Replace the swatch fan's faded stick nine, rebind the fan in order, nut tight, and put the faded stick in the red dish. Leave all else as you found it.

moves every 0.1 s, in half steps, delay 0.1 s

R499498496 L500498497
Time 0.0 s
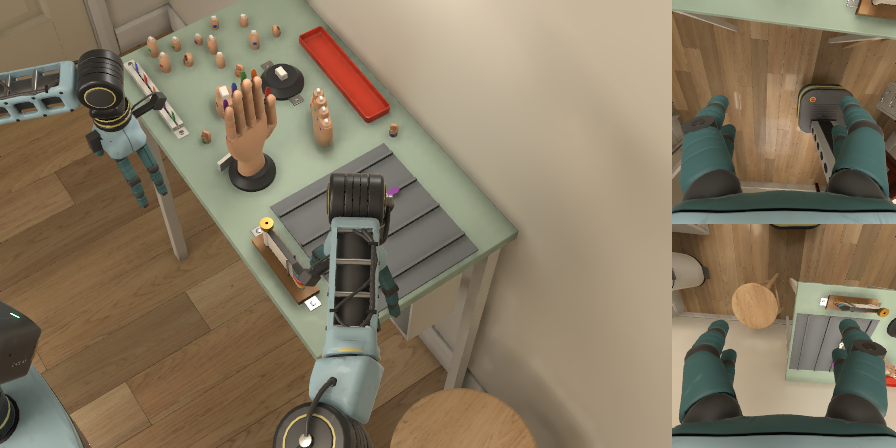C558 R501795409500600500437500577112t519434631i519566631m481566631r481434631e491753334 L410814474500600500564500423112t519566631i519434631m481434631r481566631e336770458

L498500494500508500500
L495502491500522500500
R500500497 L490506485500548500500
L486510480500574500500
L481514474500598500500
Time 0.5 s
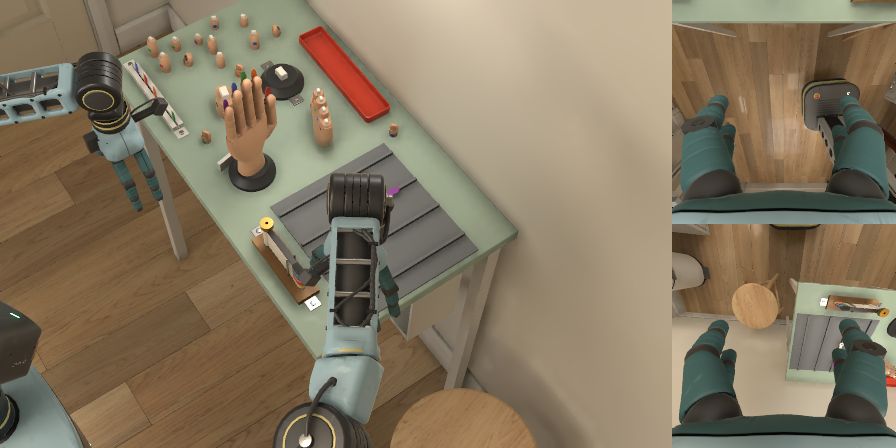C558 R501795409500600500437500577112t519434631i519566631m481566631r481434631e491753334 L409815473500600500551500414112t519566631i519434631m481434631r481566631e335771458

L478518471500614500500
L476520468500624500500
L476520468500628500500
L476518468500628500500
L477518467500628500500
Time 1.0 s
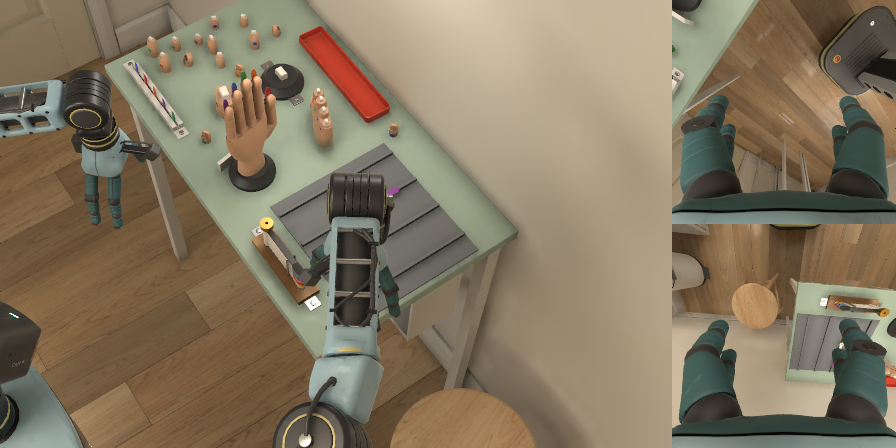C558 R501795409500600500437500577112t519434631i519566631m481566631r481434631e491753334 L404819467500600500464500407112t519566631i519434631m481434631r481566631e329774456

L476518468500628500500
L476520468500628500500
L476520468498628501500
L476520468500628503500
L477518467500628503500
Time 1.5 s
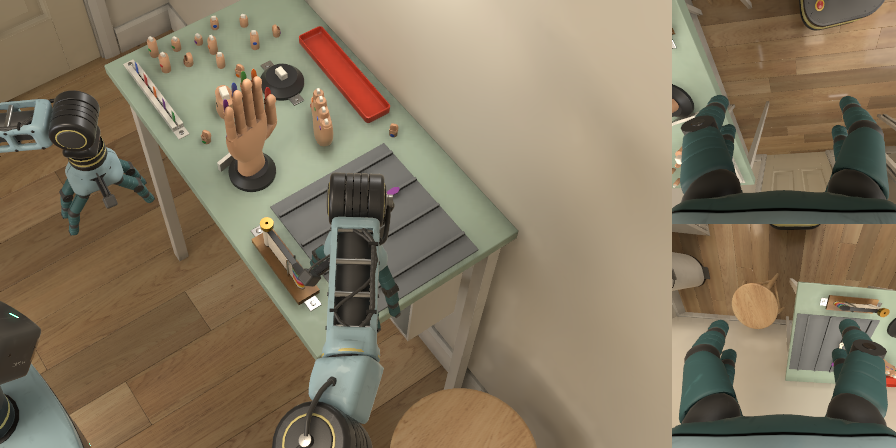C558 R501795409500600500437500577112t519434631i519566631m481566631r481434631e491753334 L399823461500600500405500470112t519566631i519434631m481434631r481566631e323777453

L477520467500630500500
L477520467500630500500
L476520468500628500500
L476518468500628500500
Re500502503 L476518468498628501500e479514484
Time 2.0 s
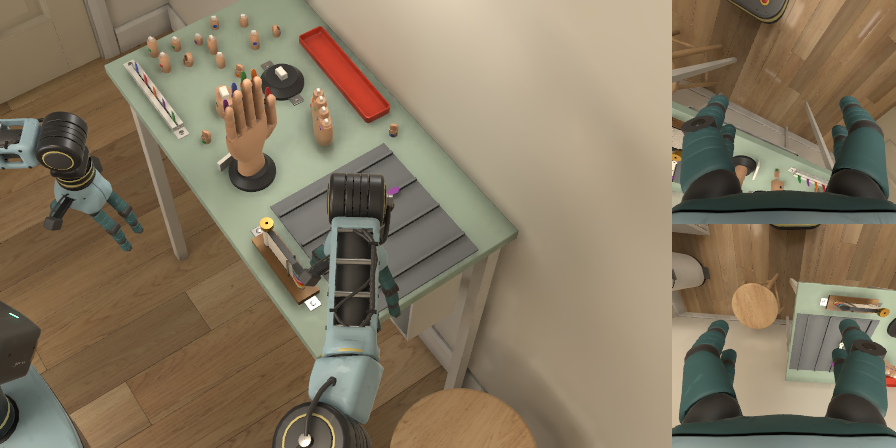C558 R501795409500600500437500577112t519434631i519566631m481566631r481434631e491753334 L395827456500600500413500548112t519566631i519434631m481434631r481566631e319778450

L476518468498628501500e480516483
L477520467500628500500e480518483
L477520467500624500500
L478518471500618500500
L482514476500600500500
